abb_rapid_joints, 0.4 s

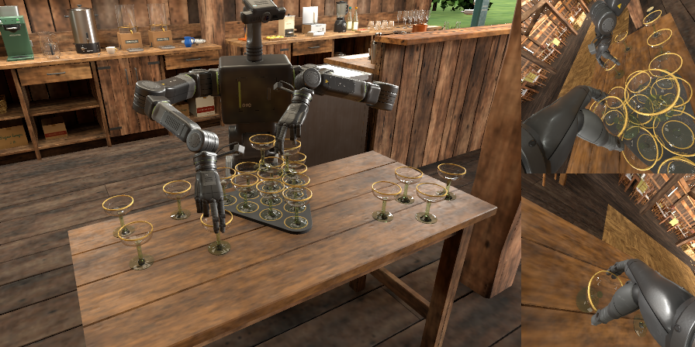R joints 102 30 -110 73 -108 47 -132, 673 -166 843, 0 0 -100, 99 13 0, 86, tips 15 -4 125, 24 97 126, 6 97 126, -10 40 65, -21 39 59. L joints 91 43 -71 125 68 -77 44, 438 71 961, 3 -1 -100, -80 61 -3, 89, tips 15 2 126, 24 -105 125, 6 -99 126, -10 -43 56, -22 -41 51. Torso joints 218. Base. Camera 1598 -119 1423, -90 8 -43, 9 100 -2
T_ROB_R: MoveAbsJ [101.9,30.2,-109.6,73.3,-108.0,46.6,-132.2], vmax, fine, tool0;
T_ROB_R: g_MoveTo 85.6;
T_ROB_R: Set_thumb [15.3,-3.8,125.4];
T_ROB_R: Set_index [23.7,97.0,125.9];
T_ROB_R: Set_middle [6.3,96.6,125.7];
T_ROB_R: Set_ring [-9.8,40.1,65.4];
T_ROB_R: Set_little [-21.2,38.9,59.0];
T_ROB_L: MoveAbsJ [90.9,43.2,-70.9,125.0,68.2,-77.0,43.8], vmax, fine, tool0;
T_ROB_L: g_MoveTo 89.4;
T_ROB_L: Set_thumb [14.8,2.5,125.5];
T_ROB_L: Set_index [23.6,-105.0,124.6];
T_ROB_L: Set_middle [6.1,-98.9,126.1];
T_ROB_L: Set_ring [-10.4,-42.7,56.3];
T_ROB_L: Set_little [-21.9,-41.4,51.4];
Set_torso [218.2];
Set_base [0.0,0.0,0.0];

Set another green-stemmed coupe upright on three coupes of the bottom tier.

T_ROB_R: MoveAbsJ [102.2,30.4,-109.5,73.5,-107.8,46.9,-132.2], vmax, fine, tool0;
T_ROB_R: g_MoveTo 65.8;
T_ROB_R: Set_thumb [16.8,40.9,123.8];
T_ROB_R: Set_index [22.7,74.5,126.8];
T_ROB_R: Set_middle [5.4,75.0,123.7];
T_ROB_R: Set_ring [-9.8,40.0,61.1];
T_ROB_R: Set_little [-19.9,38.9,54.7];
T_ROB_L: MoveAbsJ [92.2,43.0,-69.9,124.4,70.1,-78.0,43.3], vmax, fine, tool0;
T_ROB_L: g_MoveTo 96.0;
T_ROB_L: Set_thumb [14.7,13.6,122.5];
T_ROB_L: Set_index [23.2,-105.5,124.6];
T_ROB_L: Set_middle [6.1,-106.0,125.6];
T_ROB_L: Set_ring [-9.9,-40.0,62.7];
T_ROB_L: Set_little [-21.5,-39.4,55.6];
Set_base [0.0,0.1,0.0];
